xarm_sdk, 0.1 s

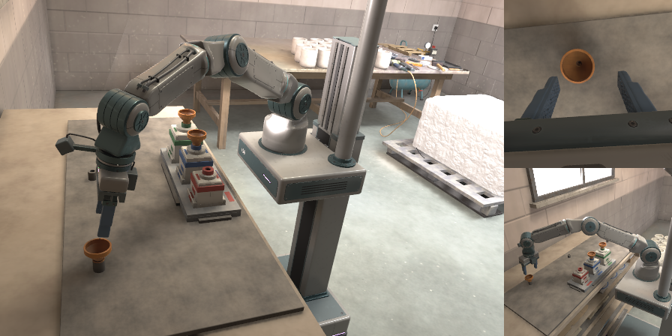R 661 403 123, 21 -1 -98, -4 -100 0, 70. Base. Camera 698 1131 614, -38 -81 -45, -92 38 10
arm.set_servo_cartesian([661.3, 402.5, 123.2, 179.8, -11.9, -2.3])
arm.set_gripper_position(543)
base.move(0.0, 0.0, 0.0)

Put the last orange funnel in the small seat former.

arm.set_servo_cartesian([674.7, 417.1, 103.8, 180.2, -13.3, -1.9])
